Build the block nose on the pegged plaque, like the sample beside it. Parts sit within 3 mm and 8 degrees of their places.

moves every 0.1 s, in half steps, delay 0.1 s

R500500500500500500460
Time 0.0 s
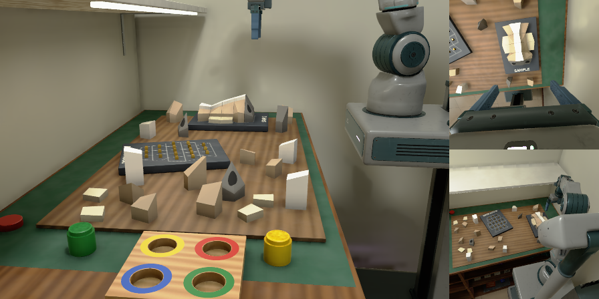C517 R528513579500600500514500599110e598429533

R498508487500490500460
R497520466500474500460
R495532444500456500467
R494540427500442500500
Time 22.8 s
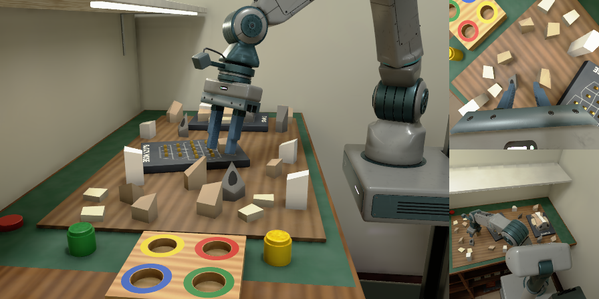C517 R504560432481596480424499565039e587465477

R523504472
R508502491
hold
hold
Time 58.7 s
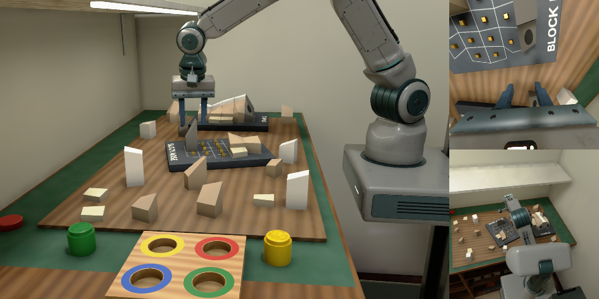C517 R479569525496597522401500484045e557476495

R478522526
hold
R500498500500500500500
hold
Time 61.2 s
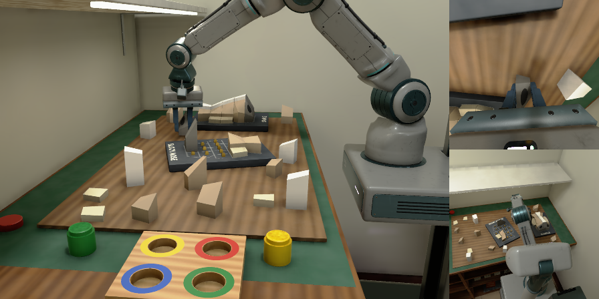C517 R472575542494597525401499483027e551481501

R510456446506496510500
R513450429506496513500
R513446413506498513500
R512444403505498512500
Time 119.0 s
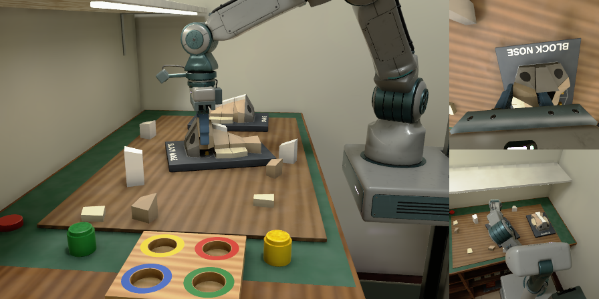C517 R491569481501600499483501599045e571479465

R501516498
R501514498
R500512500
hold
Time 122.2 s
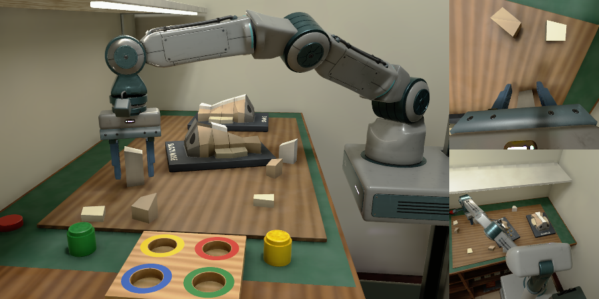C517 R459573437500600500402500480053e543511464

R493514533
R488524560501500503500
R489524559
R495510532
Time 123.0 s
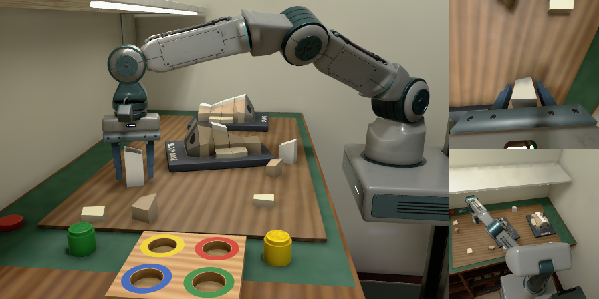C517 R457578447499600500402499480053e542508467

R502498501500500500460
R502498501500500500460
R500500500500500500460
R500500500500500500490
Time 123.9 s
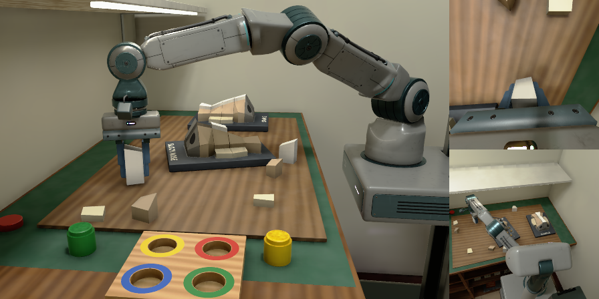C517 R458575447499600500403499478035e544505467

R564488500500444500500e555430492
R573494501500434500500e560428495
R579500504500430500500
R579502504500430500500
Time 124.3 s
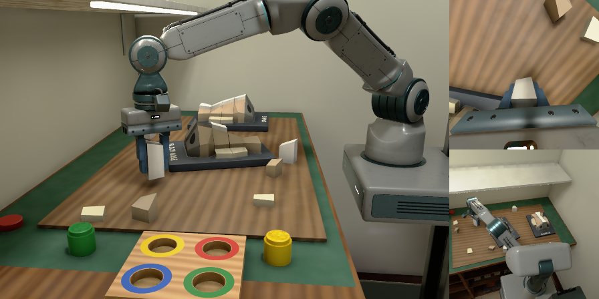C517 R471574448499600499420499440035e556490467

R570506503502438501500
R557508501503450499500
R532506500501472498500
hold
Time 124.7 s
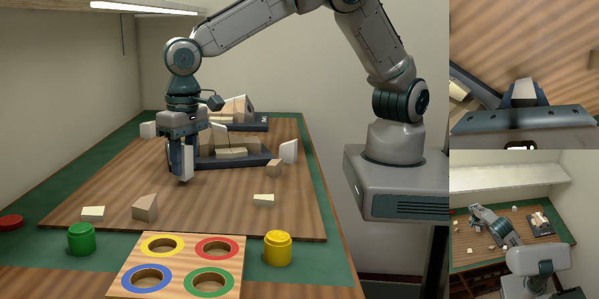C517 R485575448499600500451500413035e563481470

R500500500500498500500
hold
hold
R499504502
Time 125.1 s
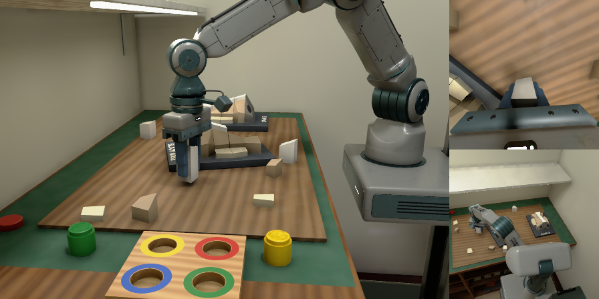C517 R485575448499600500453500412035e563481470

R499508502
R499512502
R499512502
hold
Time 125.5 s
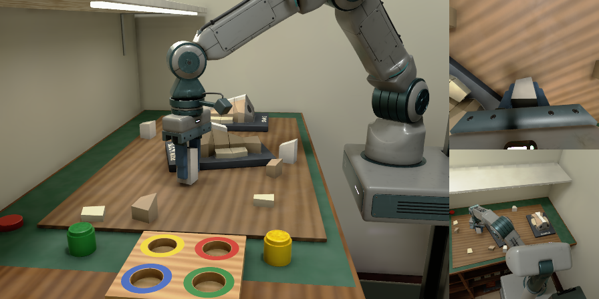C517 R485577449499600500453500412035e562482470

hold
hold
R500500500501500498511
hold
R500500500500500500500
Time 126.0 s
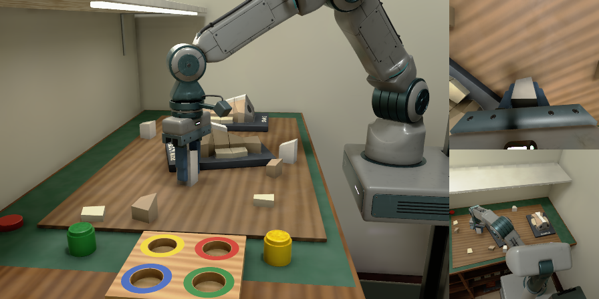C517 R485578449500600500453500412046e562483470

R500500500
hold
hold
R500476500
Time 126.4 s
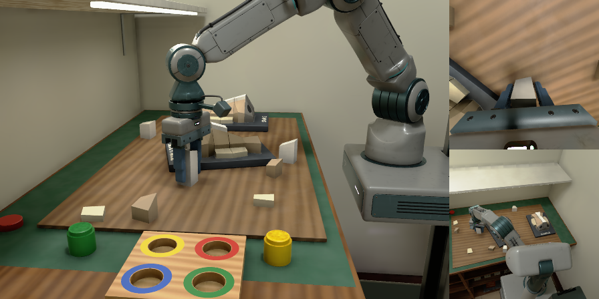C517 R485578449500600500452500412046e562482470

R500448500e517486503
R500424500
R501418498500504500500
R500426500497520501500
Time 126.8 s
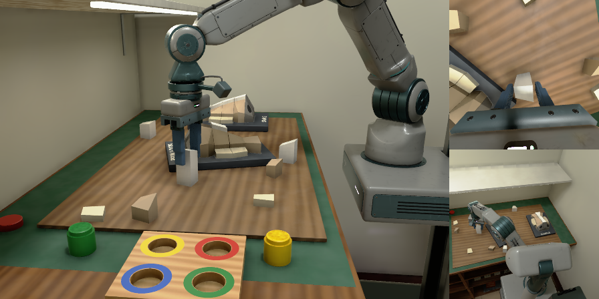C517 R485564448499600500452500413046e566479472

R500442500494538503500
R500462500489558503500
R500474500487572502500e519488499
R499488502486580501500e519490495
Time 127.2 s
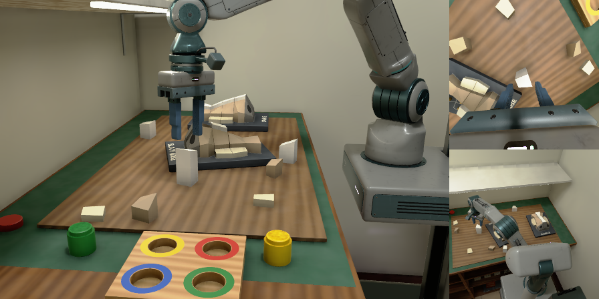C517 R485555449496600494422493438046e569475473

R500496500484586500500e518490497
R501502503481588496500
R502506504480588495500
R502510504481582493500e515494495
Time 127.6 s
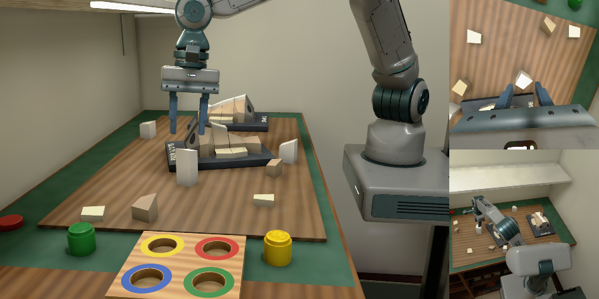C517 R485555449491598485400491497046e573473473

R502510504482576492500
R502512501483564493500
R499510502487550495500
R500504500493528496500
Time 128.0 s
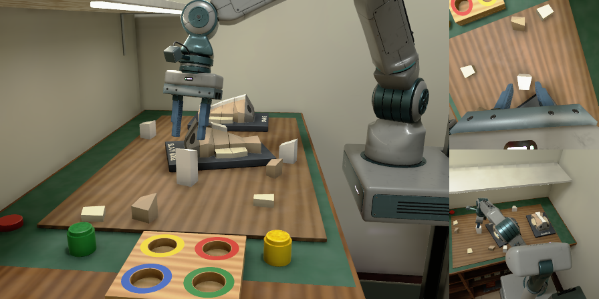C517 R485557449487597478410498544046e575472472

hold
R501500503
R501500503
hold
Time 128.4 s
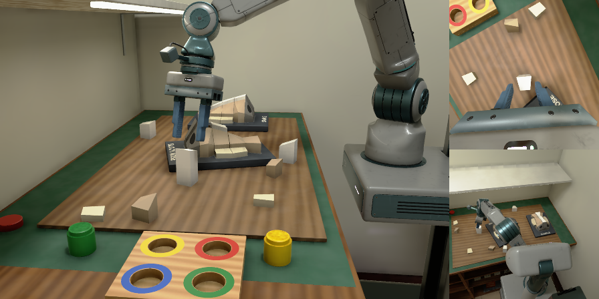C517 R485557449487597477412500548046e575472472

hold
R500518500
R499536502
R499538502
R500526500
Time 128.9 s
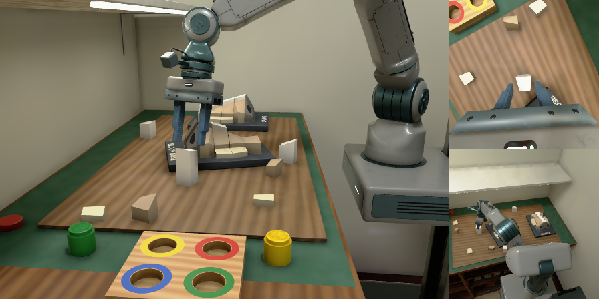C517 R485562450487597477412499547046e574474471

R502512501
R500504500
hold
hold
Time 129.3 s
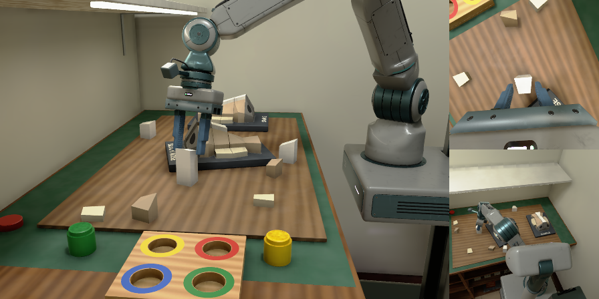C517 R485565449487597477412499547046e573474471

hold
R500500500500500500460
R500500500500502500460
R500500500500502500462
hold
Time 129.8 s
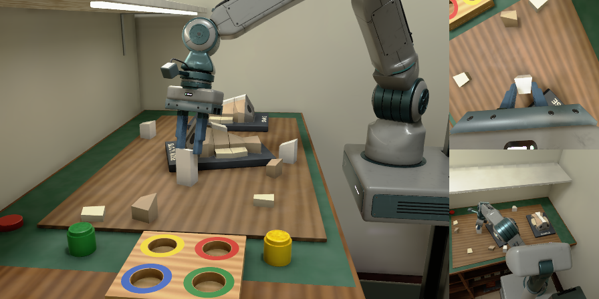C517 R485565449487597478412500548031e573474471

R499498502
R500488500
R501476505e511494502
R505456524500514500500e522484506
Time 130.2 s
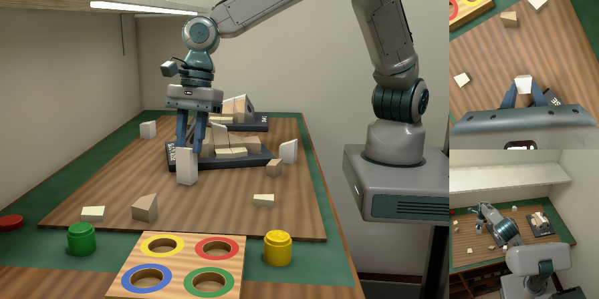C517 R485562450487597478412499548031e574473471

R509440544501530498500
R512428567501542498500
R514424580501550498500
R515426590501556498500
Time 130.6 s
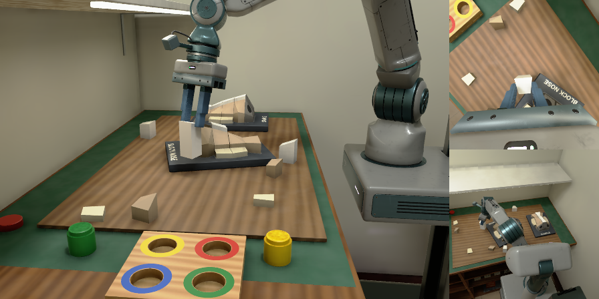C517 R487548462482597482429500571031e582467476

R517432595503558499500e545474526
R517446595502558501500e541480521
R515464590499556502500
R511484580499548502500
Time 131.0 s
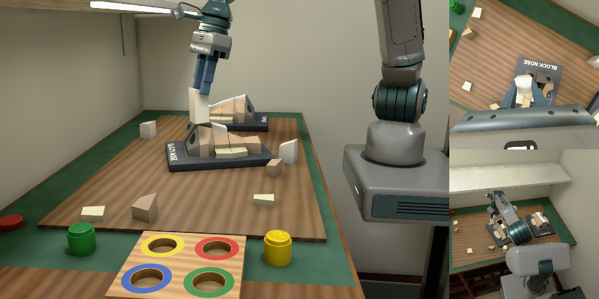C517 R491537482476597491464500593031e590462482

R509502565499536502500
R505506535500520500500
R502502513500508500500
hold
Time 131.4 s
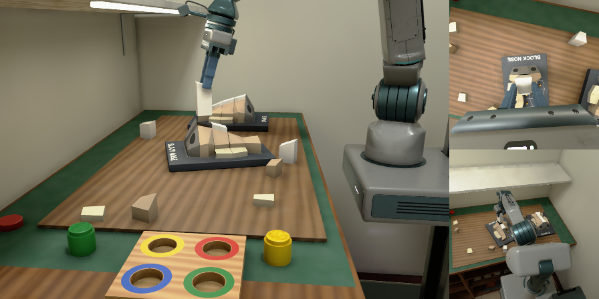C517 R492537491475597495481500598031e592461484

hold
R500514500
R497526501
R496524500
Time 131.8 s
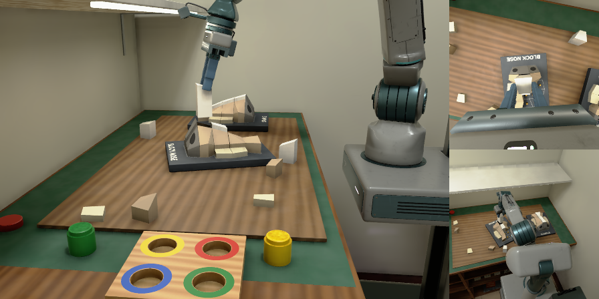C517 R492540491475597495481500598031e591461483

R496514500
R500514500
R500516500
R500510500
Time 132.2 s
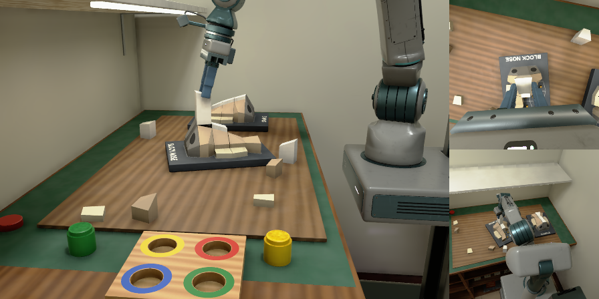C517 R491544491475597495481500598031e590462482

hold
hold
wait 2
R500506500
R499516502
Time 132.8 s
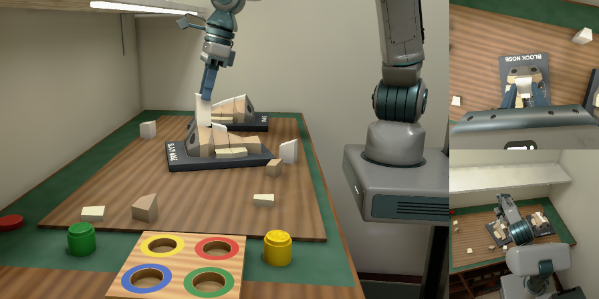C517 R491544491475597495481500598031e589462482

R502532501
R502544501e487510483
R502552501
R501552498
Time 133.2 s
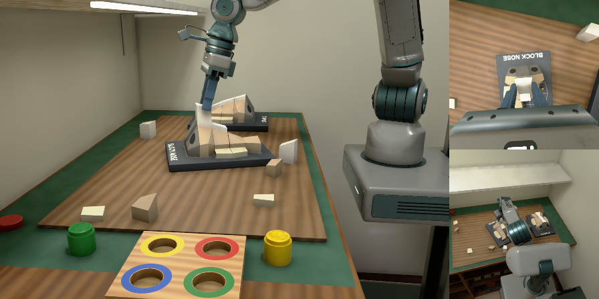C517 R491553491475597495481500598031e587464479

R502538501
R502524501
R500514500
R500512500
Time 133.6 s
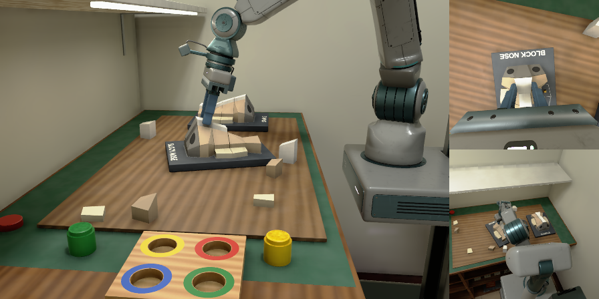C517 R491559491475597495481500598031e585465478

hold
hold
hold
R500504500501500498510
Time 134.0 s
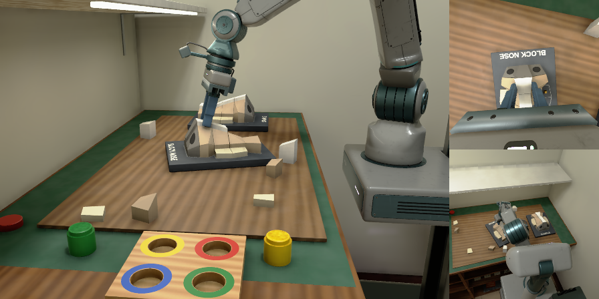C517 R491560491474596495481500598031e584465479

R500504500501500498508
hold
hold
hold
hold
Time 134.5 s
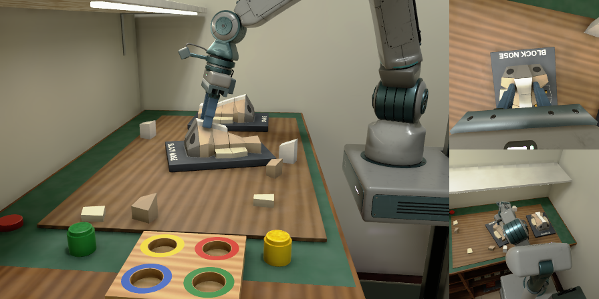C517 R491560491475597495481500598039e584466478

R500486500
R500472500
R502462501
R503462499
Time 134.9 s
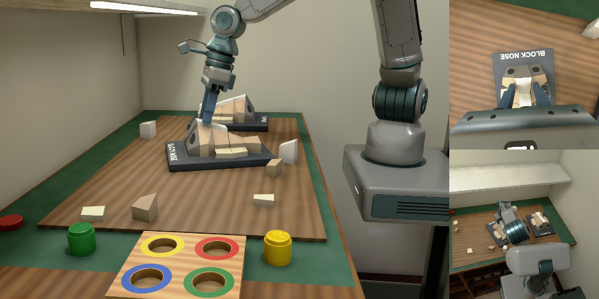C517 R491555491475597495481500598039e586464479

R500466500
R498474499
R498486499
R500496500
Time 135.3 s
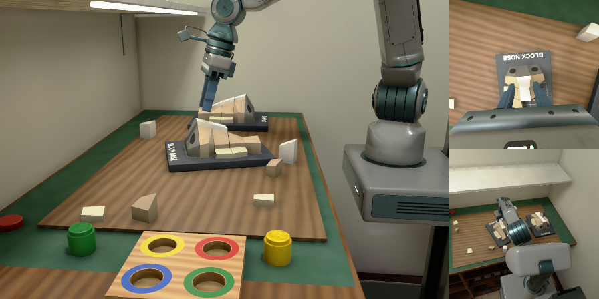C517 R491550491475597495481500598039e588463481

hold
hold
B497500498
B489500492
B478500481
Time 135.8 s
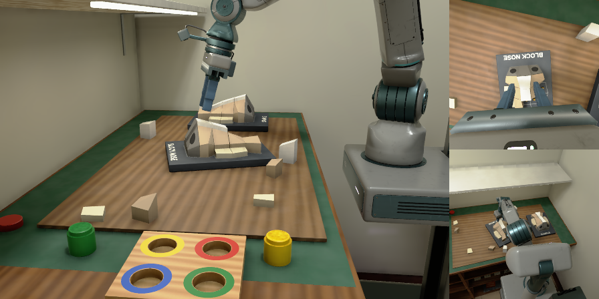C517 R493550490475597495481500598039e590463480

R503498502 B467501467
B457502452
B448504444
R502498501 B440505440
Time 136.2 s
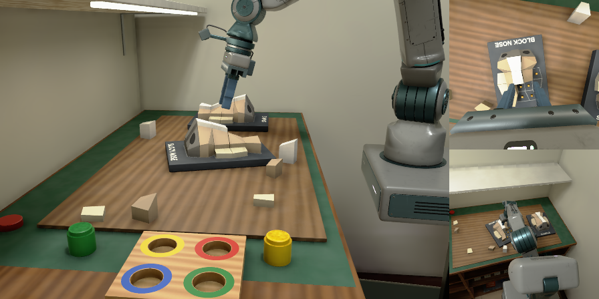C517 R508550502475597498491500600039e604463482

B435505438
B432506438
B431506438
B432506440
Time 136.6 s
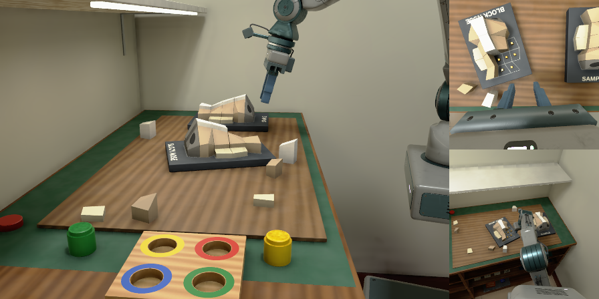C517 R537550518474597502508500600039e627463483

B436506446
B441505452
B448504460
B457504469
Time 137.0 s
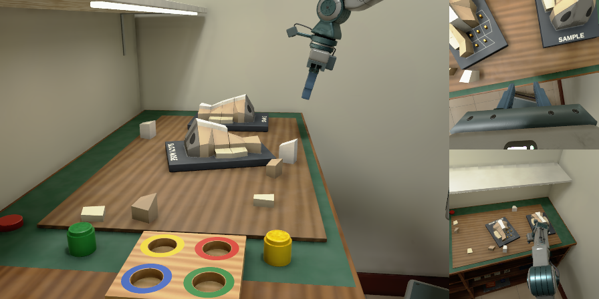C517 R564550528475597506523500597039e648463479

R498502499 B467503476
R497502501 B478503486
B490502497
R498500499 B498502505
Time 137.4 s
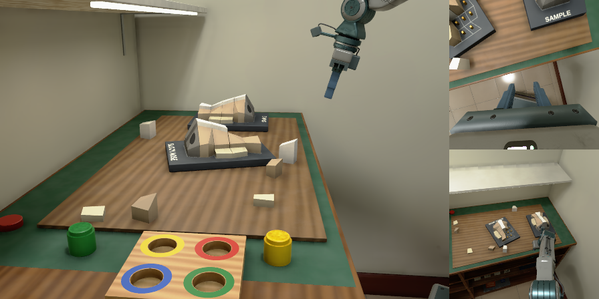C517 R575550529475597507529500596039e656463476

B501502512
B501502520
R501500498 B500502530
R499500497 B500502540
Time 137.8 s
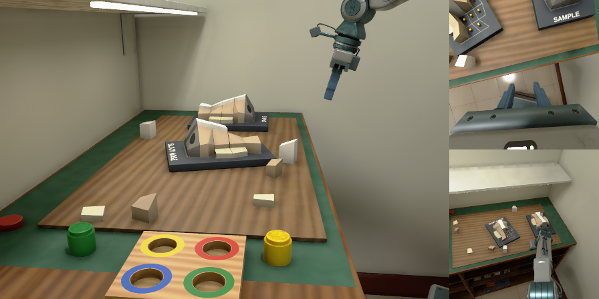C517 R572550522475597506523500597039e656463473

R499500497 B500502549
B500502558
B499502564
R501500498 B499502570
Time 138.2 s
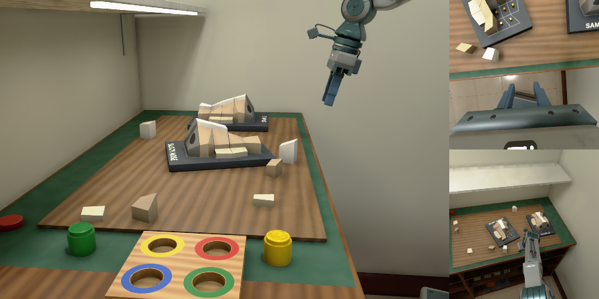C517 R567550499474597502507500600039e658463465

B499502576
B499502581
B499502583
R500498500 B499503584
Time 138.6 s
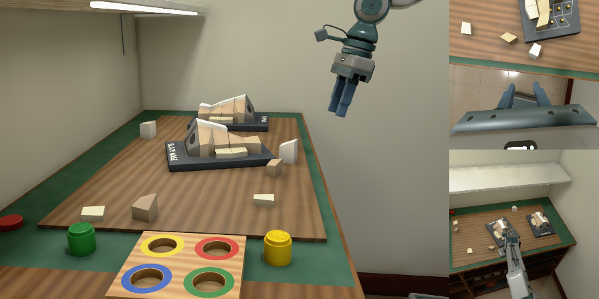C517 R567550466475597496484500599039e663463454

B499503584
R500500500 B499503583
B499503581
B499503578
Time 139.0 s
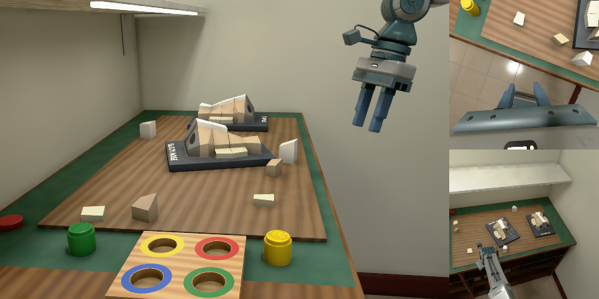C517 R574550433476597490461500592039e671463444

B498503573
B499503567
B499503561
B499503553
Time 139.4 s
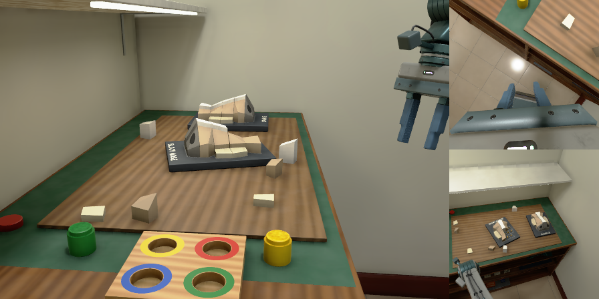C517 R587550407479597486443500582039e679463438

R499500502 B499503544
B500503536
R499500502 B500503526
R499500502 B500503514
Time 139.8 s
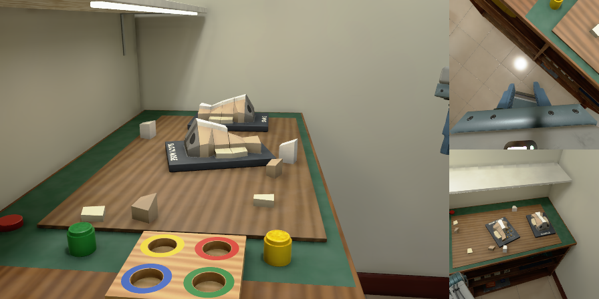C517 R596550395481597483434500575039e684463435

R498498503 B501503504
B507503495
B517503483
R498502499 B530502468
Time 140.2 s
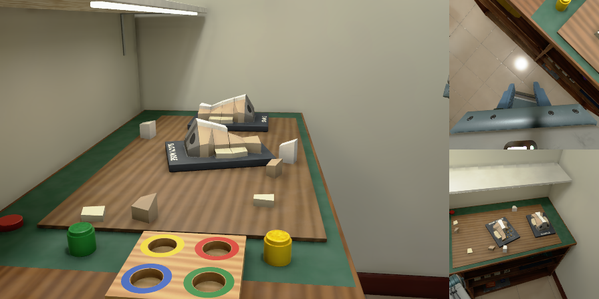C517 R595550392481597483433500574039e682463434

B541501449
R494502503 B551499435
B559497428
B565496425
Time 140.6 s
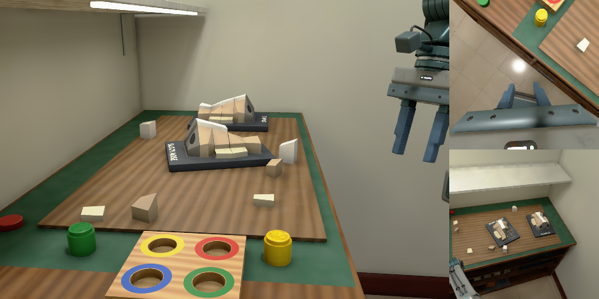C517 R566550400479597486443500582039e658463430

B568495425
B569495426
B569494428
B566494432
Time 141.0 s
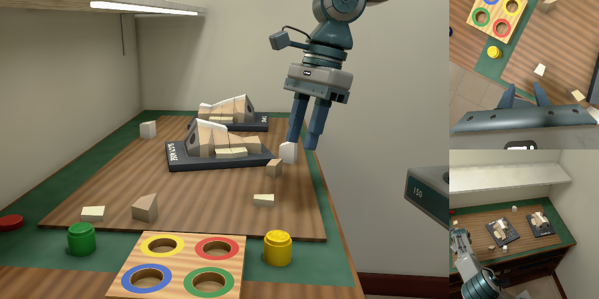C517 R526550419477597490460500592039e622463430

B561494438
B554495448
B545496458
B535497470
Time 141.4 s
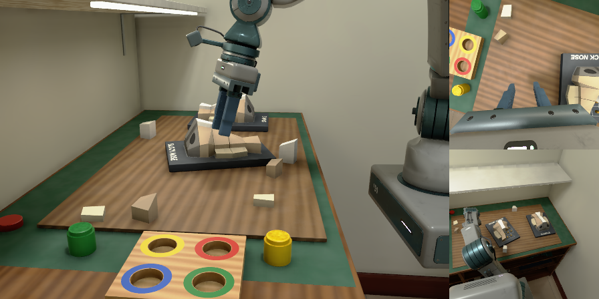C517 R496550440475597494475500597039e594463436

R504498498 B524497480
B512498492
hold
hold
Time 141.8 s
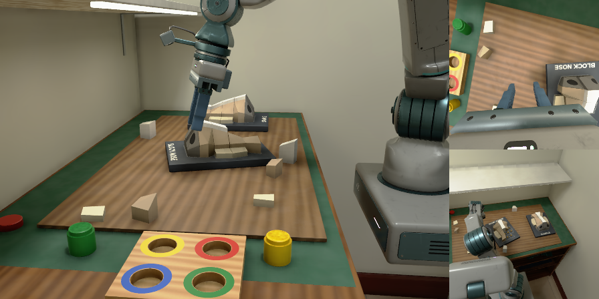C517 R489550445475597494479500598039e586463438

hold
hold
R500500500
hold
hold
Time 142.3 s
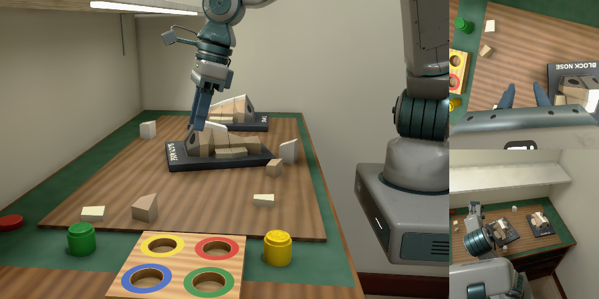C517 R490550445475597495478500598039e586463438

R519514490506480497509 B500500500
R540528479511458493500
R557542468515440490500
R565548463516430488500
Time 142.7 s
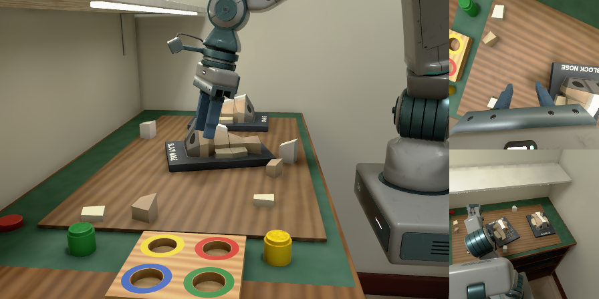C517 R497555441480598495454495589048e588462439

R572554459516422488500
R576554456515418486500e512498500
R573554457512420486500e506500494
R570552459509424484500e501502494
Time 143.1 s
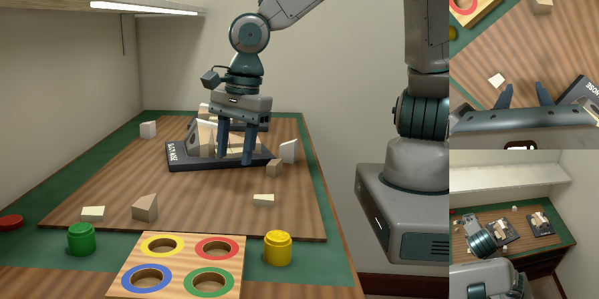C517 R512567432491600498412493548048e591461440

R560544468505434487500e499502495
R547534474504448489500
R528520484501470494500
hold
